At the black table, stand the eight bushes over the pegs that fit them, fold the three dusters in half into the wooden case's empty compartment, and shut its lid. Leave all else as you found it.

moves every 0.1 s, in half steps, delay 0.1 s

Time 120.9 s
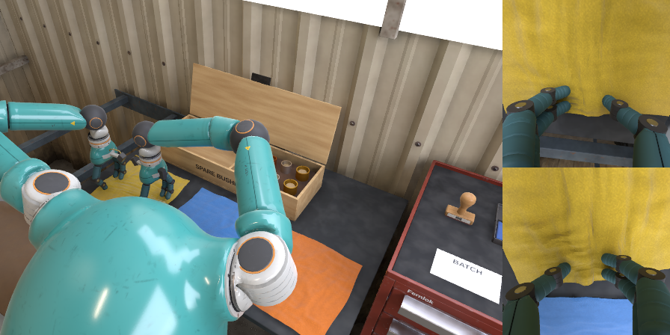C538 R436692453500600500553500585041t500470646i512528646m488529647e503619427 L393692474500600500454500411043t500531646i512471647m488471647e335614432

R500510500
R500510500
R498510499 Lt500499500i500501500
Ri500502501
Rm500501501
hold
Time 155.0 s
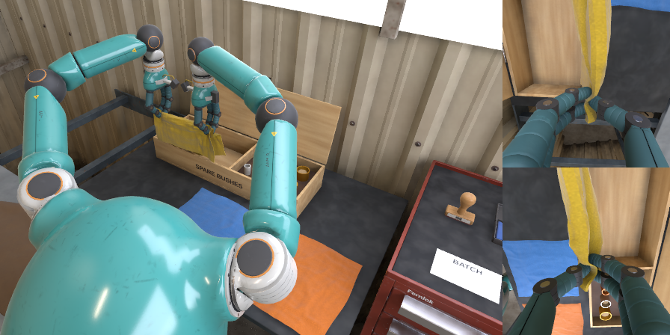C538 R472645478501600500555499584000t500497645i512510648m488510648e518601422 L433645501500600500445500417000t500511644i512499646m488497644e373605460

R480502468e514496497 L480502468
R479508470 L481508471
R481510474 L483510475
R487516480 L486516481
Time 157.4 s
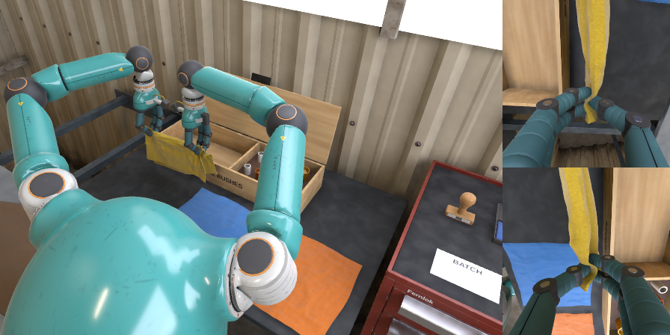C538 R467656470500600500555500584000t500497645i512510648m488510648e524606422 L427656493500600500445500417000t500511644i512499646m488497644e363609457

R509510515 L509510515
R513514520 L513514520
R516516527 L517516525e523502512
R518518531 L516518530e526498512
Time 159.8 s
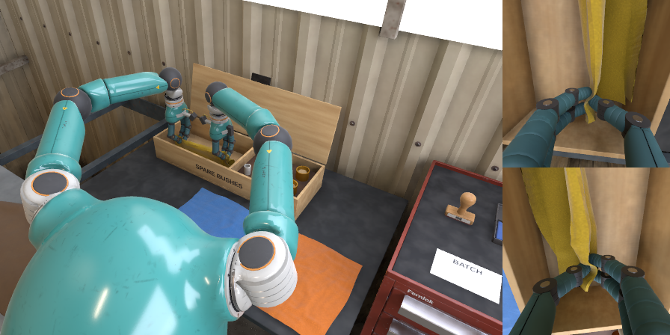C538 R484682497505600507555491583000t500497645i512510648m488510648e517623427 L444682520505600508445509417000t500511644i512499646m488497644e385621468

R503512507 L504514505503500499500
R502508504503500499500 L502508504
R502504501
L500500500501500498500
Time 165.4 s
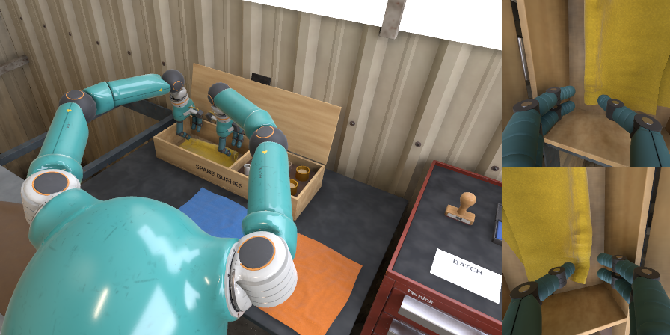C538 R491680507514597521553474581030t500476645i512523647m488523647e514622427 L452680532515596523447528420030t500524646i512477647m488477647e387623468

R497466493496500502500 L495466492495500504500
R493468488493500503500 L493466488492500505500
R494466487492500505500 L493466486491500506500
R491466485491500506500 L489466483488500507500
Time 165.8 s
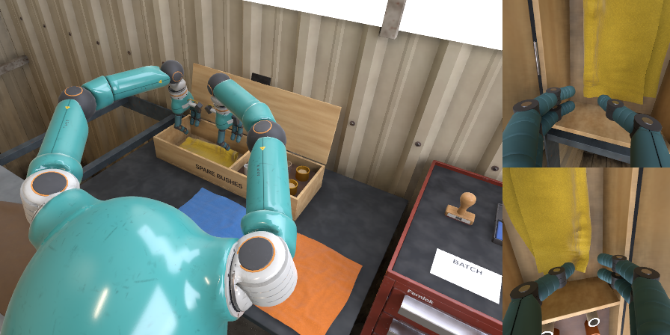C538 R490672505512598517554479582030t500476645i512523647m488523647e513618427 L450672529512597519446523419030t500524646i512477647m488477647e388619468

R492464483490500508500 L490466479487500508500
R491468485488500507500 L492468483490500508500
R494474487491500503500 L493474486491500506500
R495482490493500503500 L495482490492500505500
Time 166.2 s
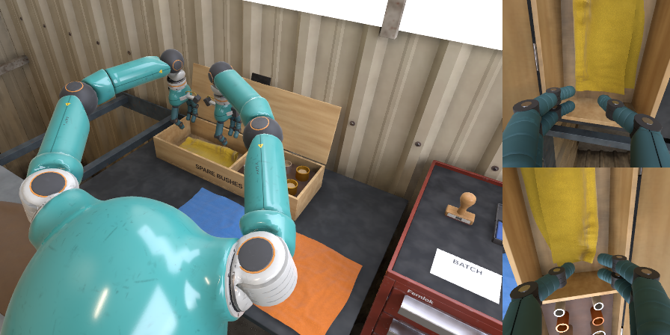C538 R488666502507599510555487583030t500476645i512523647m488523647e510616426 L448666525507599511445513418030t500524646i512477647m488477647e391616468

R497488493496500502500 L496488495
hold
L498498499499498502500
hold
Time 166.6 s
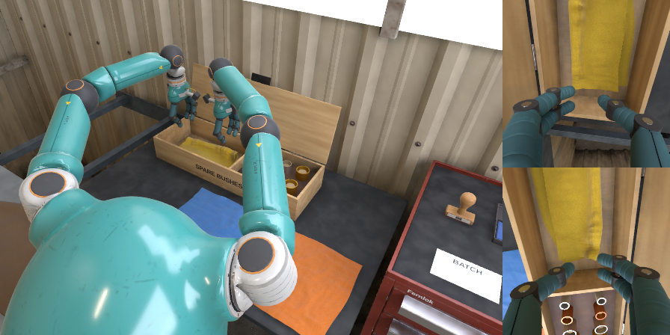C538 R487664501506599509555489583030t500476645i512523647m488523647e509615426 L448664525506599509445511417030t500524646i512477647m488477647e391615468

hold
R501504498t500504500i500496500m500496500
R501508496503500499500t500505500i500495500m500495500
R500514493504500498500i500495500m500495500
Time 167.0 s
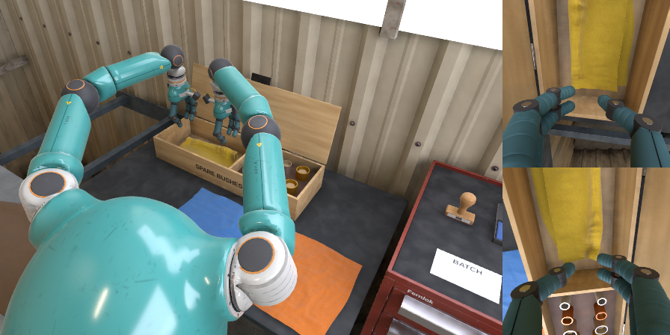C538 R487665500506599509555489583025t500478645i512521647m488521647e512615426 L448664525505599509445510417030t500524646i512477647m488477647e392615468

R499522490504500498500t500505500i500495500m500495500
R499528487505500496500t500505500i500495500m500495500
R501532484507500497500i500495500m500495500
R501532484507500497500t500505500i500495500m500495500e538500496
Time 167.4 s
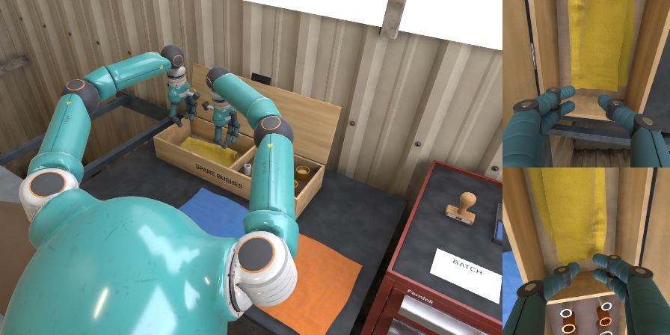C538 R487670498509599513554484582014t500484645i512515647m488515647e520616426 L448664525505599509445510417030t500524646i512477647m488477647e392615468

R501532484505500496500t500505500i500495500m500495500e528500497
R500530488505500496500t500501500i500499500m500499500e520502499
R500532493505500496500t500505498i500495498m500495498
R499528497508500495500t500502499i500498499m500498499
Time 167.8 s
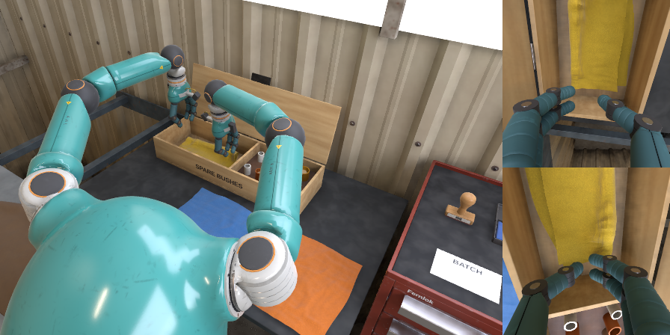C538 R488677496512598518554479582007t500487645i512511646m488511646e525616425 L448664525505599509445510417030t500524646i512477647m488477647e392615468

R501528498508500495500t500507498i500494498m500494498
R503526499507500497500t500509496i500493497m500493497
R502526501505500496500t500510496i500492497m500492497
R502526504505500496500t500496502i500503502m500503502
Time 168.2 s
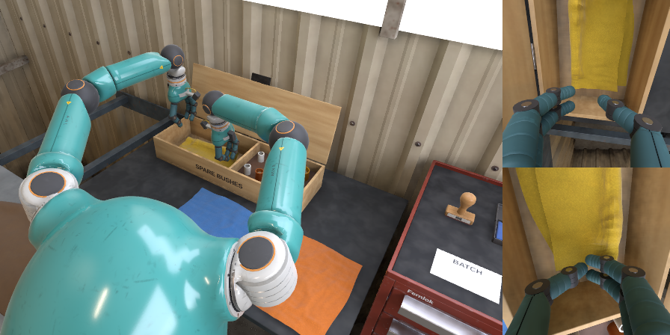C538 R488683496515596522553473580000t500495642i512505644m488505644e526618425 L448664525505599509445510417030t500524646i512477647m488477647e392615468

R501524506505500496500
R504518505505500496500
R506512509507500497500
R508506513
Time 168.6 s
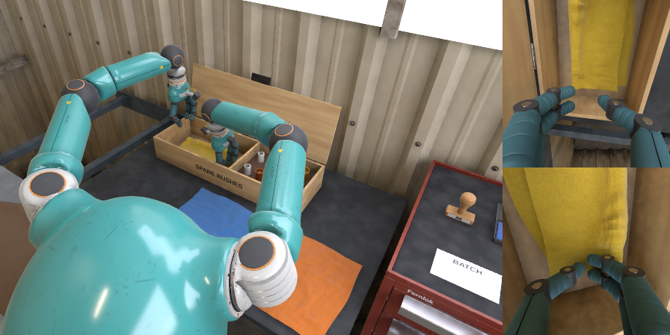C538 R489687497518595526552468579003t500490645i512509647m488509647e526620426 L448664525505599509445510417030t500524646i512477647m488477647e392615468

R510502514504500498500m500501500
R509502515504500498500
R507502514504500498500
R510502514504500498500
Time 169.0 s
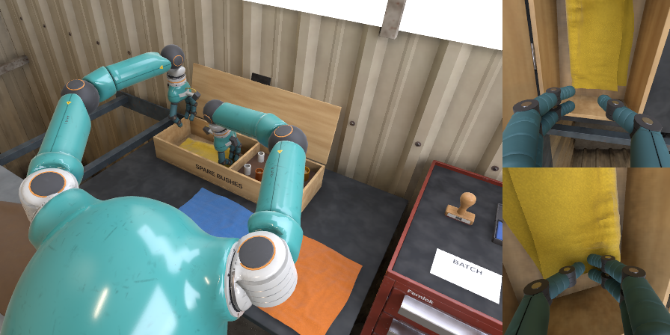C538 R491687500519594529552465578003t500489645i512509647m488510647e526621426 L448664525505599509445510417030t500524646i512477647m488477647e392615468

R510502514504500498500
R509502515504500498500
R507502514502500497500
R510502514502500497500
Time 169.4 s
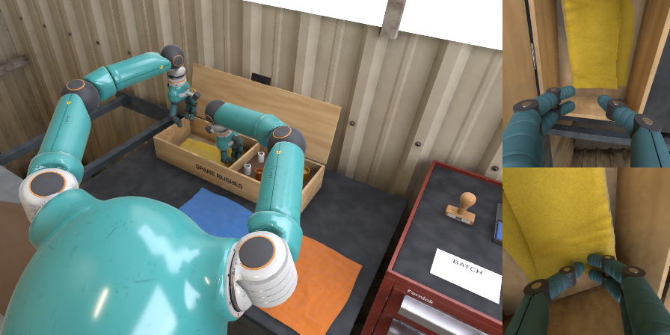C538 R493688503521593531551463577003t500489645i512509647m488510647e525622426 L448664525505599509445510417030t500524646i512477647m488477647e392615468

R510500514504500498500e494496501
R511500517504500498500
R509500515504500498500
R508504513504500498500
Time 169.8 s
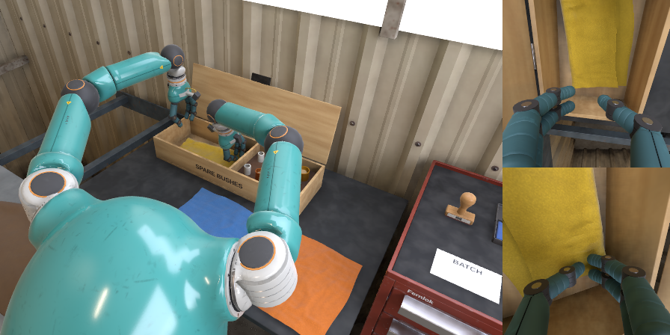C538 R495688507523592533550460576003t500489645i512509647m488510647e523622426 L448664525505599509445510417030t500524646i512477647m488477647e392615468

R505502510504500498500
R505500508
R504500505
hold
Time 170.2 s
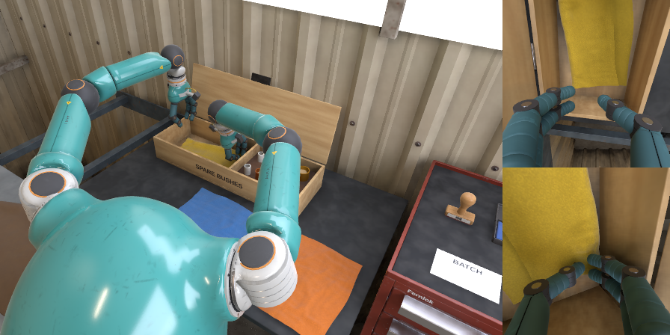C538 R496688508524591535550458576003t500489645i512509647m488510647e523623427 L448664525505599509445510417030t500524646i512477647m488477647e392615468

hold
hold
R497496501
R494494501498500503500
R491490499494500506500
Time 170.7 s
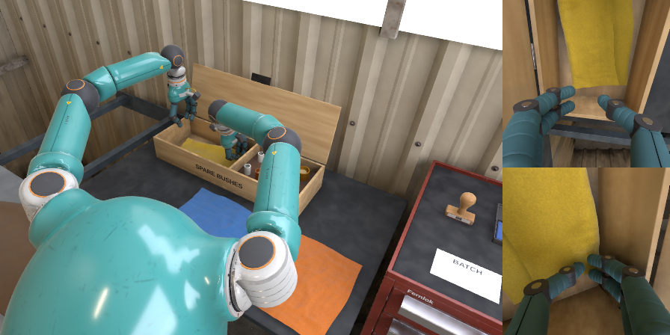C538 R496688509523591534550459576003t500489645i512509647m488510647e522623427 L448664525505599509445510417030t500524646i512477647m488477647e392615468

R488488500490500505500
R484484499488500507500
R478486500486500510500
R477488499483500511500
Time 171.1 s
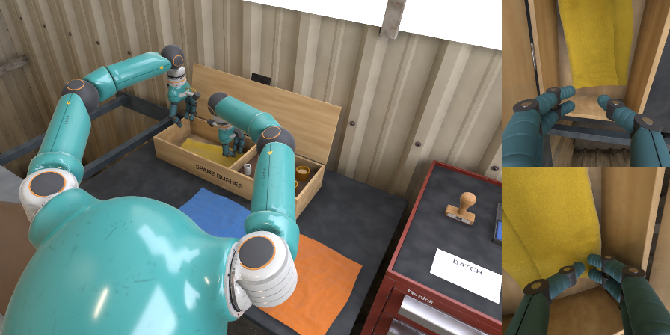C538 R492685508517595526552469579003t500489645i512509647m488510647e517624427 L448664525505599509445510417030t500524646i512477647m488477647e392615468

R472494499481500511500
R471496498481500511500
R474500495483500511500
R486500496491500506500
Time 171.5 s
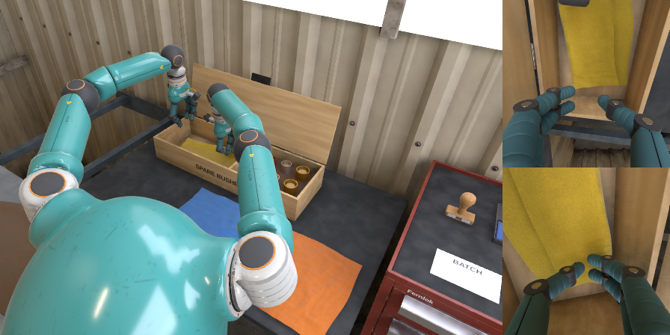C538 R486684507509599513554485583003t500489645i512509647m488510647e500628427 L448664525505599509445510417030t500524646i512477647m488477647e392615468

R495500497
hold
hold
R502500501500500500500
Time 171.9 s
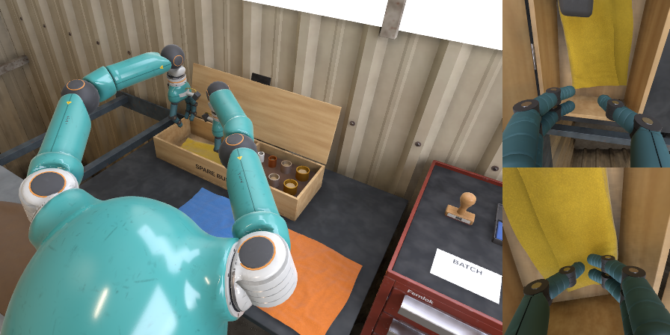C538 R486684507508599512554486583003t500489645i512509647m488510647e497628427 L448664525505599509445510417030t500524646i512477647m488477647e392615468

R502502501
R500504500
R500504500
R502504501
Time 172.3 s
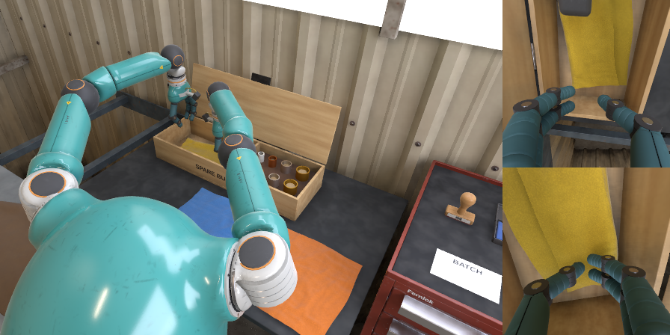C538 R486684507508599512554486583003t500489645i512509647m488510647e496629427 L448664525505599509445510417030t500524646i512477647m488477647e392615468

R502506501
hold
R500502500
hold
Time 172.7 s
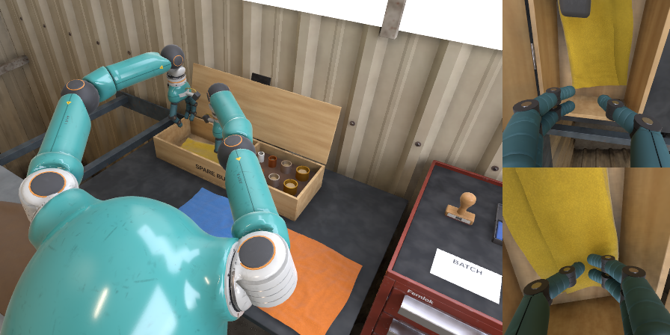C538 R486685507508599512554486583003t500489645i512509647m488510647e496629427 L448664525505599509445510417030t500524646i512477647m488477647e392615468

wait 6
R498500499e513498502
R497502498e521496504
R494502498501500503500 Le499492497
R492502497499500504500
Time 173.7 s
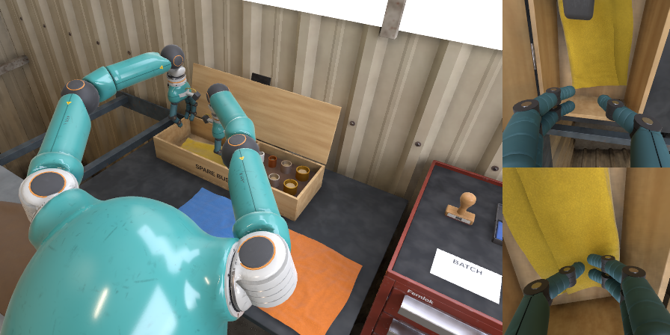C538 R485686507507599512554486583003t500489645i512509647m488510647e499629427 L448664525505599509445510417030t500524646i512477647m488477647e392615468

R492504495499500504500
R493508493499498504500
R495508497
R495510497499500504500
